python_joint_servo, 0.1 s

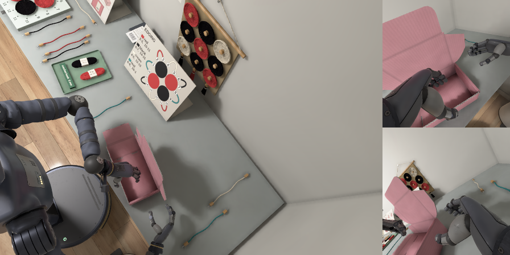R joints -10 34 18 87 121 -60 -14, 469 -339 898, 16 96 -21, 98 -13 14, 63, tips 15 7 125, 21 85 126, 4 85 125, -13 85 122, -28 87 109. L joints 57 5 -81 112 26 -88 92, 398 -160 926, -9 -31 -95, -98 18 3, 73, tips 15 -2 124, 21 -90 125, 4 -90 126, -13 -91 121, -27 -91 108. Torso joints 705. Camera 382 -348 2169, 31 21 -93, 85 -49 17
right.servo_j([-0.171, 0.602, 0.312, 1.520, 2.114, -1.050, -0.237])
right.gripper.move(0.063)
right.move_thumb(0.015, 0.007, 0.125)
right.move_index(0.021, 0.085, 0.126)
right.move_middle(0.004, 0.085, 0.125)
right.move_ring(-0.013, 0.085, 0.122)
right.move_little(-0.028, 0.087, 0.109)
left.servo_j([0.999, 0.089, -1.409, 1.961, 0.447, -1.538, 1.598])
left.gripper.move(0.073)
left.move_thumb(0.015, -0.002, 0.124)
left.move_index(0.021, -0.090, 0.125)
left.move_middle(0.004, -0.090, 0.126)
left.move_ring(-0.013, -0.091, 0.121)
left.move_little(-0.027, -0.091, 0.108)
torso.move(0.705)

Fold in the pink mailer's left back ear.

right.servo_j([-0.267, 0.670, 0.319, 1.721, 1.989, -1.028, -0.314])
right.gripper.move(0.059)
right.move_thumb(0.015, 0.010, 0.125)
right.move_index(0.021, 0.084, 0.126)
right.move_middle(0.004, 0.083, 0.125)
right.move_little(-0.028, 0.086, 0.109)
left.servo_j([0.936, 0.303, -1.395, 2.110, 0.335, -1.435, 1.674])
left.gripper.move(0.057)
left.move_thumb(0.015, -0.019, 0.124)
left.move_index(0.021, -0.082, 0.125)
left.move_middle(0.004, -0.084, 0.124)
left.move_ring(-0.013, -0.090, 0.121)
left.move_little(-0.028, -0.091, 0.108)
torso.move(0.704)
